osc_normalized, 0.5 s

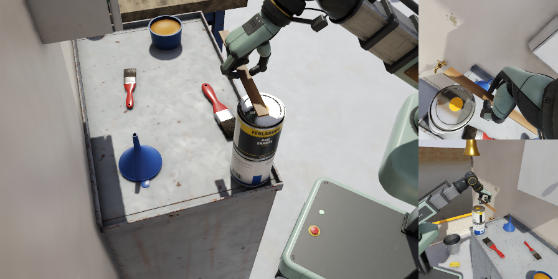R 507 301 295, 0 0 -100, 67 74 0, 10, tips 18 29 107, 18 63 108, 6 45 63, -10 43 56. Camera 291 885 877, 27 -54 -79, -88 -48 2

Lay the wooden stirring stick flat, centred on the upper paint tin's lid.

[-0.299, 0.116, -0.183, 0.000, 0.000, 0.000, 1.00, 0.000, 0.000, 0.000, 0.000, 0.000, 0.000, 0.000, 0.000, 0.000, 0.000, 0.000, 0.000]
